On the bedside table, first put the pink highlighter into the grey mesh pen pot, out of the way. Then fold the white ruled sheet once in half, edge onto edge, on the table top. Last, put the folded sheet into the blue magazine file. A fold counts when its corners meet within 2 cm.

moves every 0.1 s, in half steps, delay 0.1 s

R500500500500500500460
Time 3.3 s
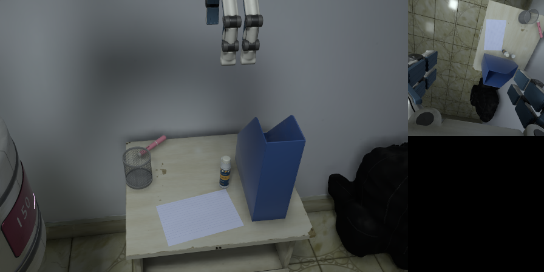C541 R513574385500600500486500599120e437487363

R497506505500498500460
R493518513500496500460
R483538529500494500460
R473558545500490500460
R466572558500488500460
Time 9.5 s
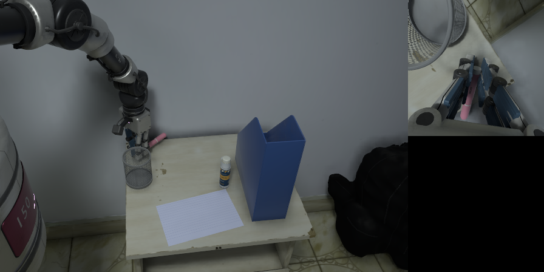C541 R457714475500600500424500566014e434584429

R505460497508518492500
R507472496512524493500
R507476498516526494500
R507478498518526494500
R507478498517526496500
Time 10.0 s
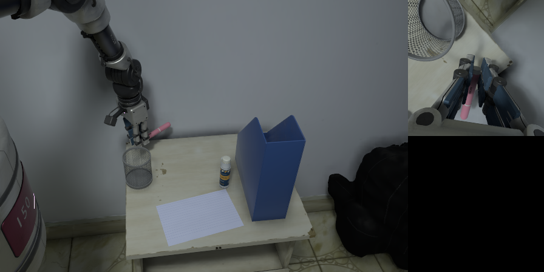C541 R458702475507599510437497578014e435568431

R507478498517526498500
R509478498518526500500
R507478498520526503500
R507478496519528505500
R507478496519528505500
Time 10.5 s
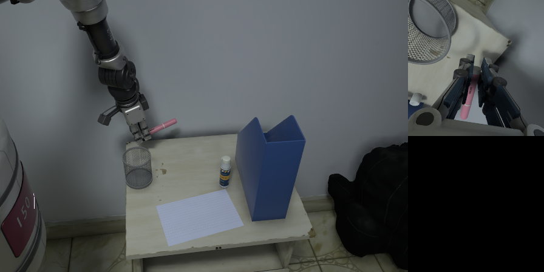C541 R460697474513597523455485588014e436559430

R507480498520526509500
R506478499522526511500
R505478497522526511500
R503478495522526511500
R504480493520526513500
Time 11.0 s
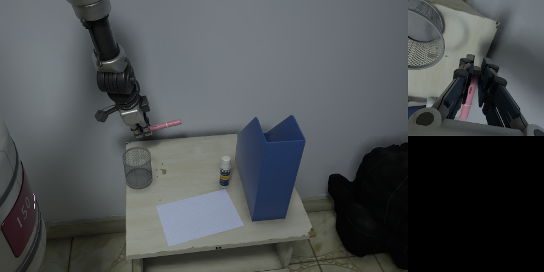C541 R462691473513592537480465592014e440554427

R504482493519526515500
R504480493521524515500
R504480493521524517500
R502480492518524519500
R500482490518522519500
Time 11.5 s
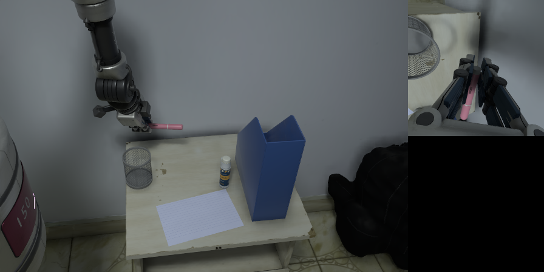C541 R463685471512584552510446584014e445550424

R501482488520522519500
R499484487520522521500
R499484487518520521500
R499484487518520521500
R499482485517520523500
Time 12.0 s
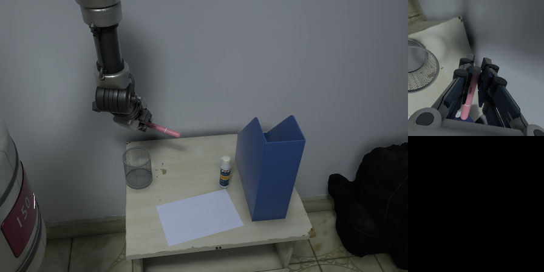C541 R462680468509576564536438569014e450550419

R497484485517520523500
R497484485517520525500
R497484485519520525500
R497484485519518525500
R497484485519518525500
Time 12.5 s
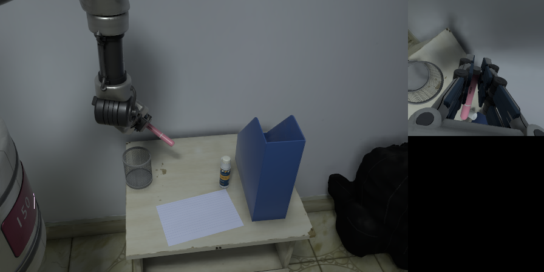C541 R462676465507568573559438552014e456550415

R497482485518518527500
R497482485518518527500
R497484485518518527500
R497484485518518529500
R497484485518516529500
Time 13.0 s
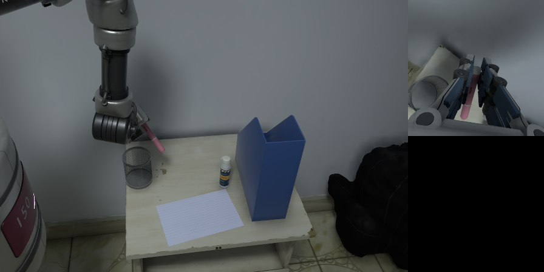C541 R461671460505555583582450528014e461553410

R499484485518516529500
R497484485518516529500
R497482485519514531500
R497482485519514531500
R497484485519514531500
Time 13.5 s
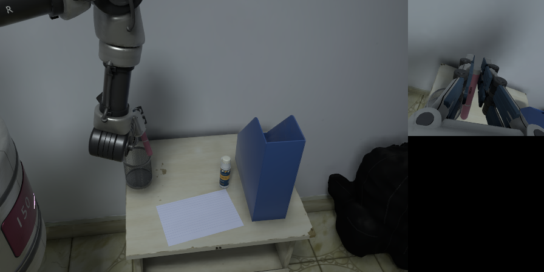C541 R461666456505542591596472508014e466558405

R497484485519512531500
R499490494516510527500
R500504508513508522500
R499510514509506513500
R498506508503502505500
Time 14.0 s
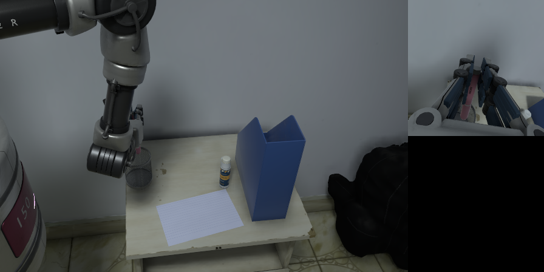C541 R460664455505529596600498495014e469564401

R500500500
hold
hold
R500508500
R500520500
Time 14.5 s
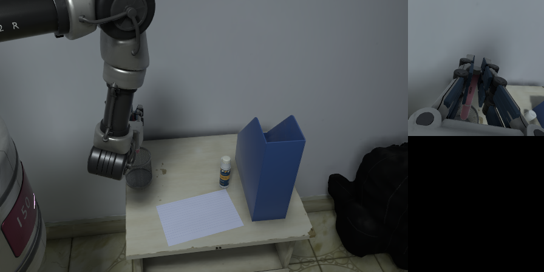C541 R460665455505528596600500494014e468566402

R499542496502500500500
R499566494
R500578492
R500576492
R500568492
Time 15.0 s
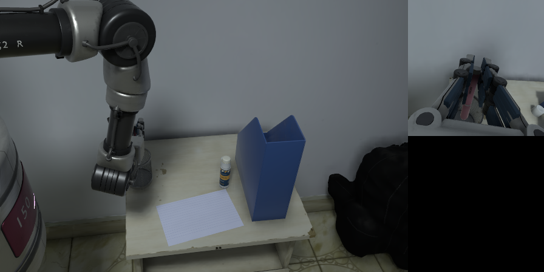C541 R460677455505527596600500495014e468579400

R499556494
R499540496
R499528498498500500516
R500516498
hold
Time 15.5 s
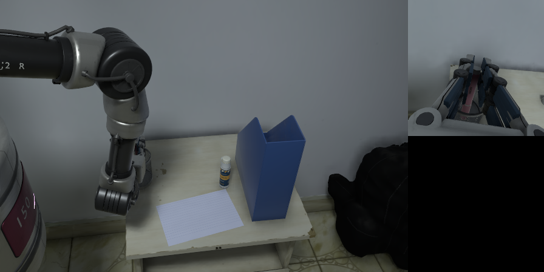C541 R460691453505527596600500495015e466592397

hold
hold
R500492498
R500482492
R500468482498502500500
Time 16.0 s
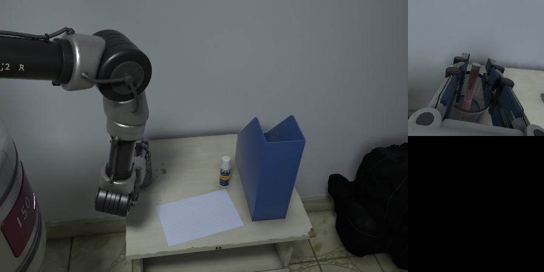C541 R460691453505527596600500495031e466592397

R503458472497502497500
R511462470491502494500
R519480474482502489540
R526498477475504484540
R532508479472502481540
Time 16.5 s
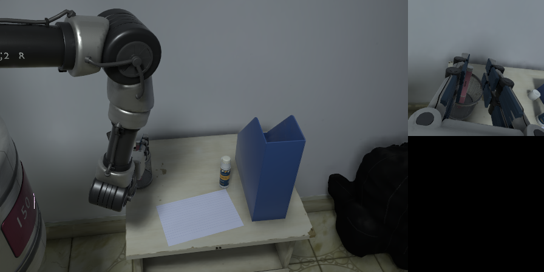C541 R462683446508534594600495493031e471580394

R534514479470500480540
R534516479467500482540
R534516479465498481540
R534516479465496483540
R534514479465496483540
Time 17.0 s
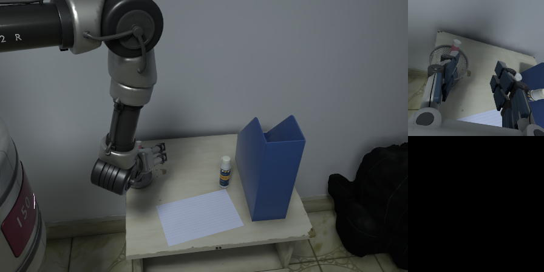C541 R471686441517557581597476497068e472569396

R532514479464496485538
R532514479464494487500
R534516479466494488500
R534516479465494490500
R534514479465494492500
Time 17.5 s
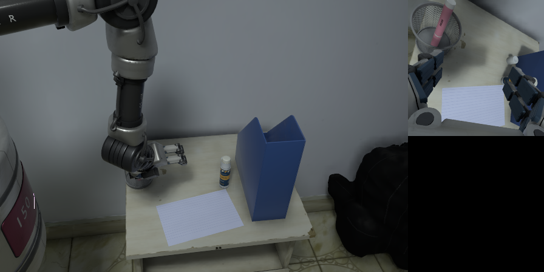C541 R479690435521575562593465510106e470559399

R534514479466496494500
R532514479468496496500
R532514479469496499500
R534514479469496501500
R534514479470498503500
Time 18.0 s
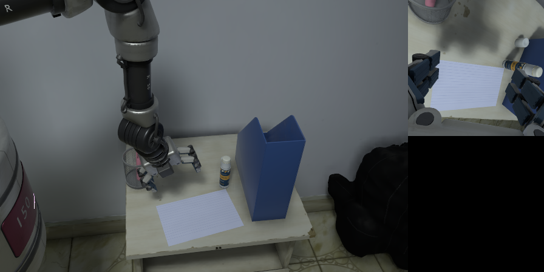C541 R488694429523590536590466527114e468554402

R534512479472500506500
R532514479475500508500
R532514479477502509500
R534514477479504511500
R534514479482504516500
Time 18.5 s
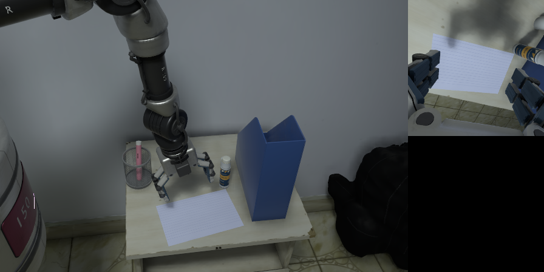C541 R497698423517598514592479534114e468556402

R533516481486504517500
R529522480489504518500
R520536484492504515500
R513554491496502509500
R505560495
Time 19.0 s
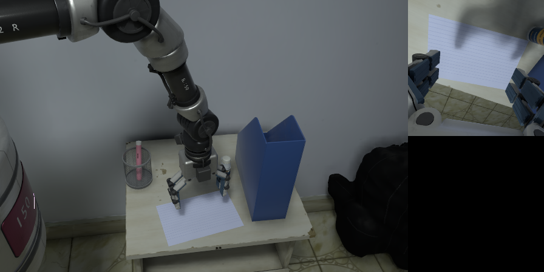C541 R504704418502600501595498533114e471567398

R502548499
R502528500
R500512500500502500500
R500502500
hold
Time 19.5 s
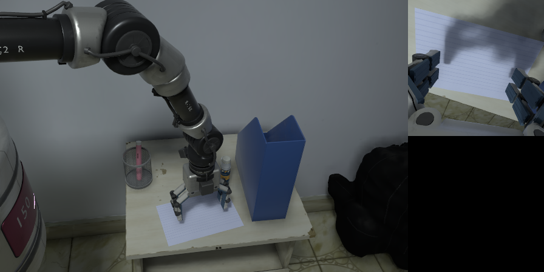C541 R505714418500600500595500532114e470579397

hold
R500508500
R498522500
R496534499
R496536499
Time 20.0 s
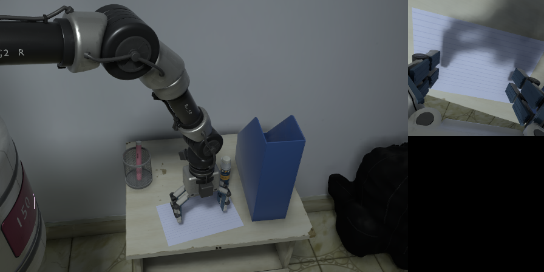C541 R505717418500600500595500532114e470581396

R498528500
R500516500
R500508498
R500506498500500500495
hold
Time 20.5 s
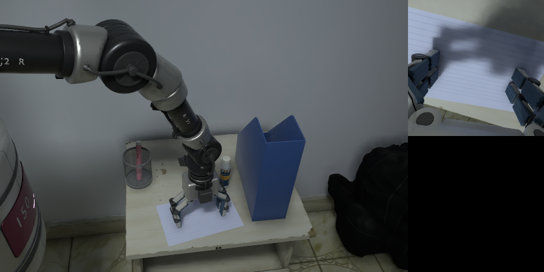C541 R505722418500600500595500532115e469587396

R499504496500500500490
R499506494500500500490
R500508492500500500490
R498508491500500500490
R498506489500500500490
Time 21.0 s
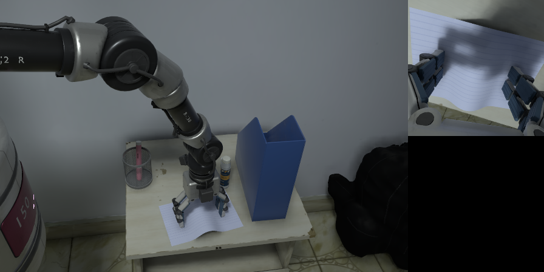C541 R505720417500600500595500532101e469586395

R498506489500500500490
R498506491500500500490
R498506493500500500490
R497506495500500500490
R497506495500500500490
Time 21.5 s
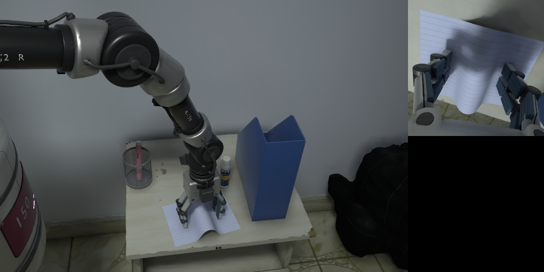C541 R506718416500600500595500532083e470583395

hold
R499510498
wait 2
R499506498
R499498498500500500490
R499490498
R499484498500500500490
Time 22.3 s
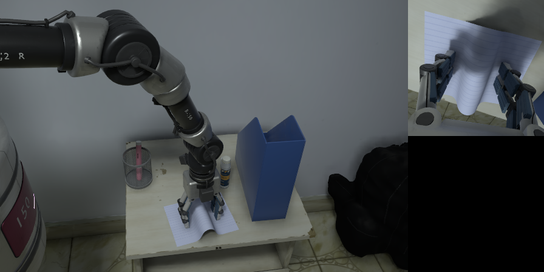C541 R505718416500600500595500532074e470582395

R500480500500500500490
R500478500500500500490
R500476500500500500490
R500474500500500500490
R502476500500500500490
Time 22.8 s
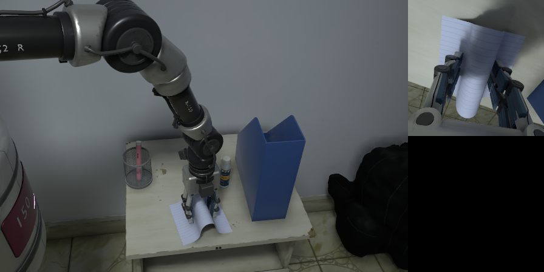C541 R505713415500600500595500532051e471576396

R500476500500500500490
R500478500500500500490
R500480500500500502490
R500486500500500502490
R500494500500500500490
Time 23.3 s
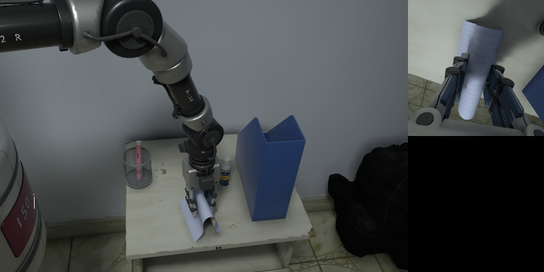C541 R505706415500600500595500532028e472570396

R500500500500500500490
R500500500500500500490
R500500500500500500493
R500500500500500500495
hold
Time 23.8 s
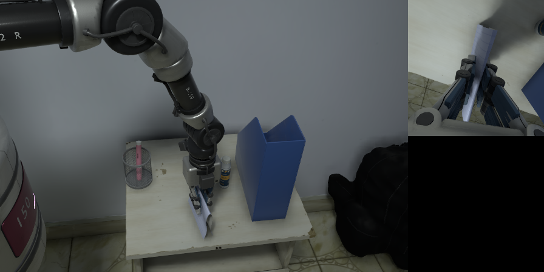C541 R505706415500600500595500532007e472569396

R500500500500500500495
hold
hold
hold
hold
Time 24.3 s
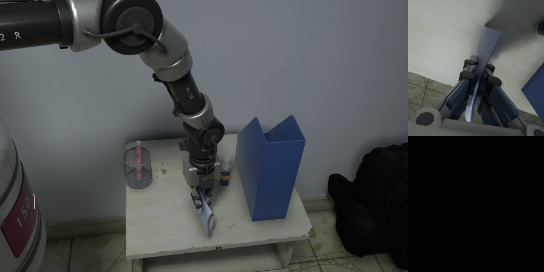C541 R505706415500600500595500532002e472569396

R488500499500504500500
R467498498500508500500
R439494498500514500500
R415492496500522500500
R405498493500522500500
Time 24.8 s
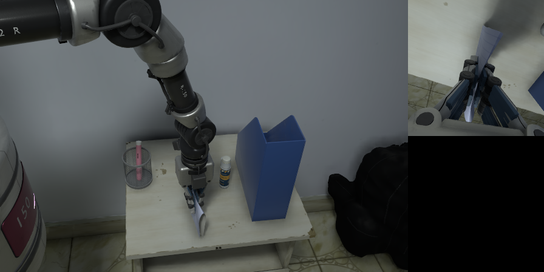C541 R499705415500600500596500526002e471565398

R413506493500516502500
R428516493500510502500
R442526494
R452530493
R466526496500500500540
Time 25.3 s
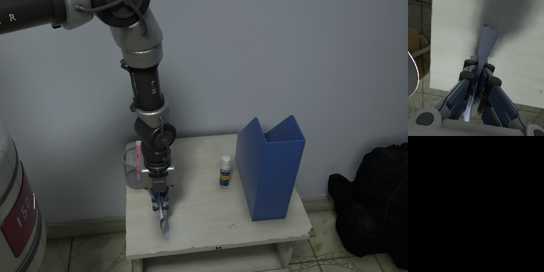C541 R477708413500600500599500514002e466562405

R478516497500500500540
R486506499500500500540
R490498500500500500540
R488496499500500500540
R488498499500500500540
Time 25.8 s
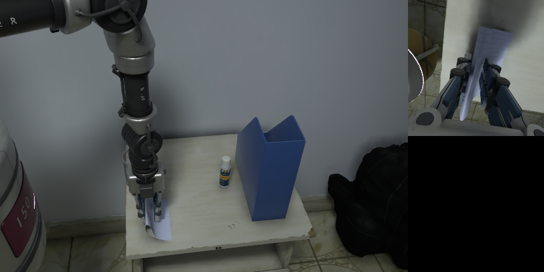C541 R472711413500600500599500514021e464565407

R488500497500500500538
R490500498
R490500498
R488502499
R488504499500500502496
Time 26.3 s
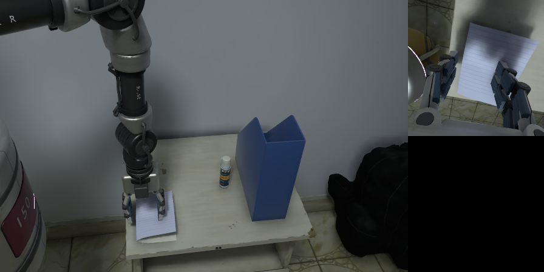C541 R469711412501600500599499514066e463565408

hold
R500500500500500500479
R506498501
R514496501
R514496501
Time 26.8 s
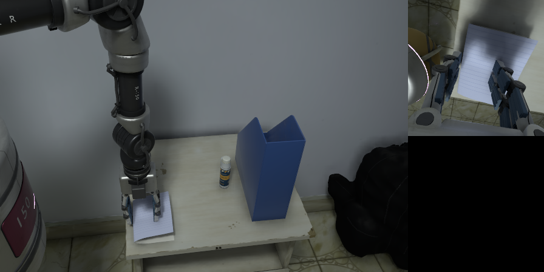C541 R467711412500600500599500514052e463565409

hold
R500500500
R500500500500500500495
hold
hold
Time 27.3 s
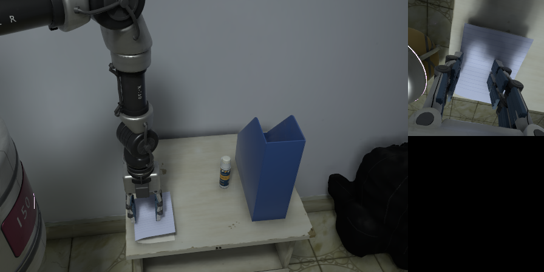C541 R469711412500600500599500514050e464565408

hold
R500504500
R500520500
R500534500
R500534500
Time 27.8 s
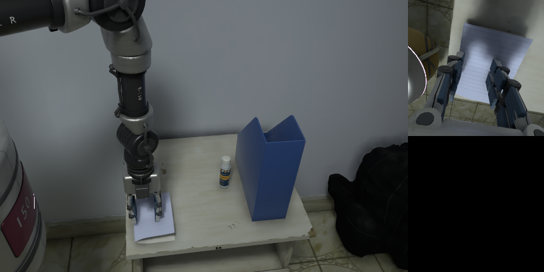C541 R469712412500600500599500514046e464566408

R500524500
R500514500
hold
hold
hold
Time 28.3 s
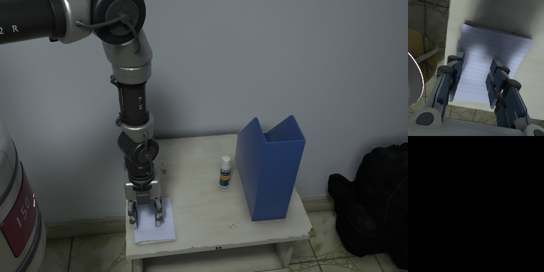C541 R469717412500600500599500514046e463571408

R502492499500498500500
R502478499500496500500
R500464500500496500500
R492460498500498500492
R488458499500500500493
R483460496500500500481
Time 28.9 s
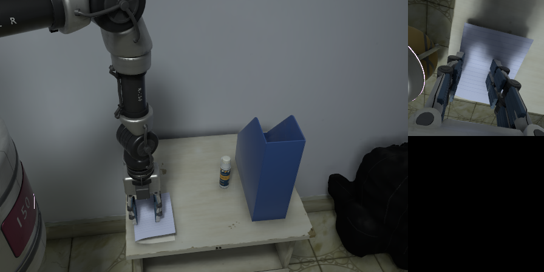C541 R469712412500600500599500516046e464565408

R478466497
R476474496500500502475
R473488491
R471506483500500500476
R479524468
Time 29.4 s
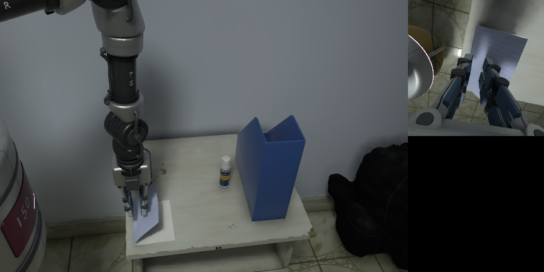C541 R463703411500600500599500516015e462557410

R490534454
R499536452
R502532459
R511524478
R522520495
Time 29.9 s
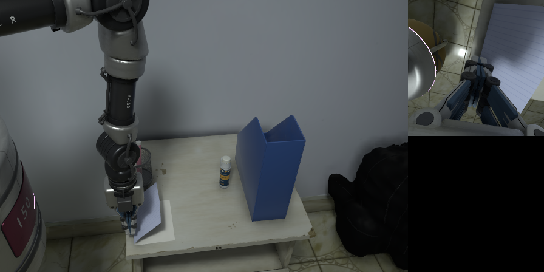C541 R460711401500600500599500516000e466565405

R522522503
R514528503
R508526502
R504520501
R502510500
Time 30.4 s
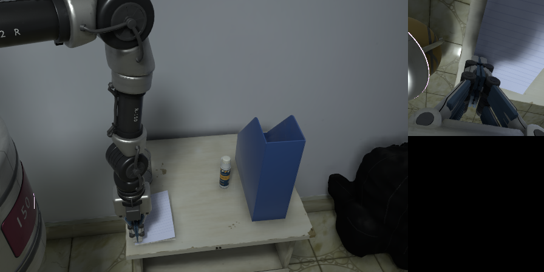C541 R464717400500600500599500516000e468571402

R500504500
R500492500
R496478499
R481468502
R469468509
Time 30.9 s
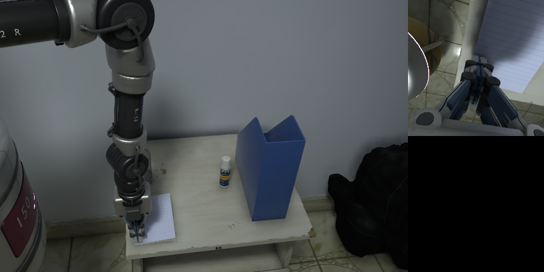C541 R464716400500600500599500516000e468569402

R469482542
R479494577
R484500593
R489500588
R503506556
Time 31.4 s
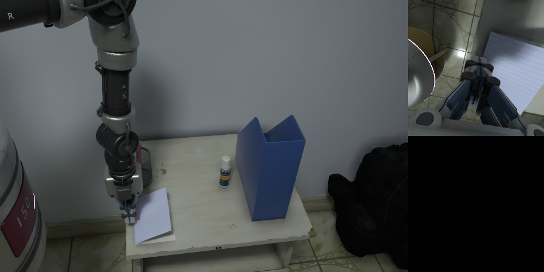C541 R458712414500600500599500516000e458565414

R518512527
R521522507
R516528502
R508528500
R504522499
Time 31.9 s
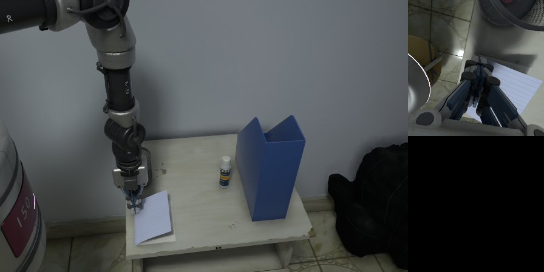C541 R461716422500600500599500516000e455570416

hold
R500504500
R500492500
R498476500
R500466500
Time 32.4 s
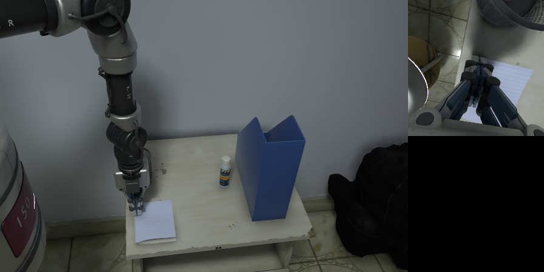C541 R461718422500600500599500516000e456571416

R504464501
R502478500
R500492500
hold
hold
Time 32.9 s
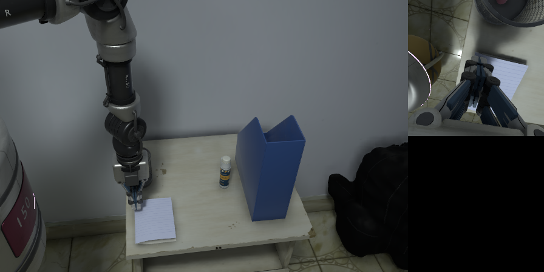C541 R461711422500600500599500516000e456565416

hold
hold
hold
hold
R500484500498500501528
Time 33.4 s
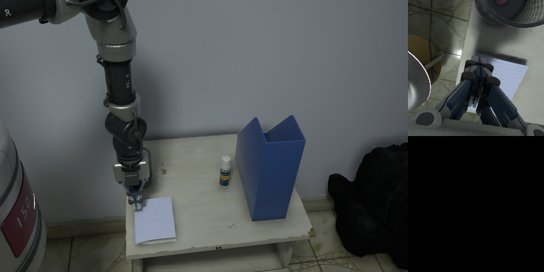C541 R461711422500600500599500516000e456565416

R504466501497500503500
R517444504
R534430506500502500500
R554422513502504500500
R570422519502504500500
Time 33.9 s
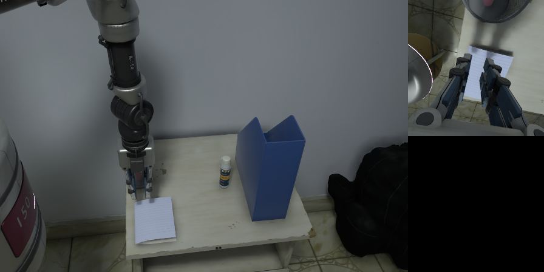C541 R466698423499600499599501515027e457554414

R581420522502504500500
R582422518
R585424516502502499500
R585426516504504499500
R585426514
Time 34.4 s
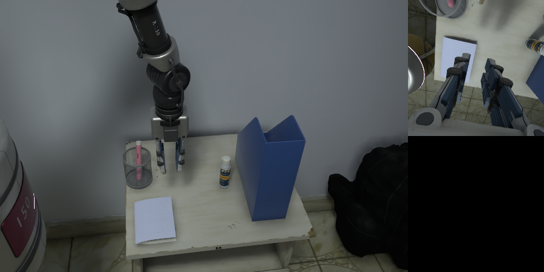C541 R488677428499600502599501512028e461539406

R585426512504502501500
R586426510506502499500
R586428509506502499500
R589428505506502501500
R592428504506500501500
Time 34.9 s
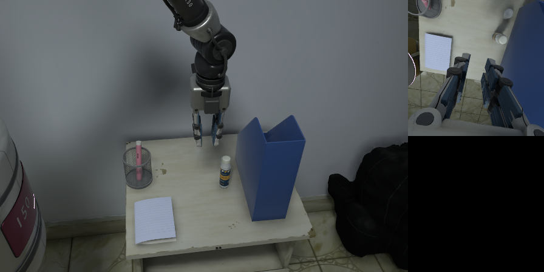C541 R511657431499600507599501510028e464533397

R590430503506498499500
R590432503506498499500
R586438502506498499500
R578452502506498499500
R550486504504498499500
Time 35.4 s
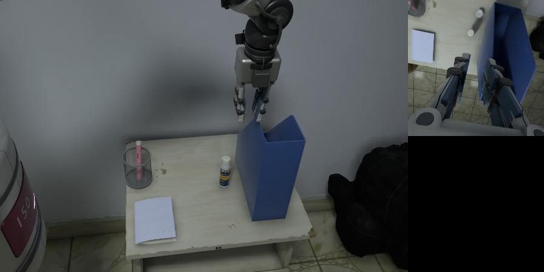C541 R534639431498599512599501512028e470537391

R523518506
R505522503
R501510502
hold
hold
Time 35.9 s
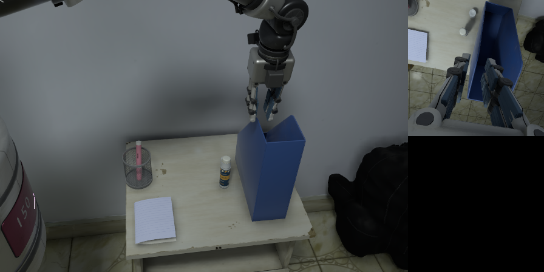C541 R539640432498599514599500512028e473544390

hold
hold
R500518502
R499538506
R498558508
R502564511
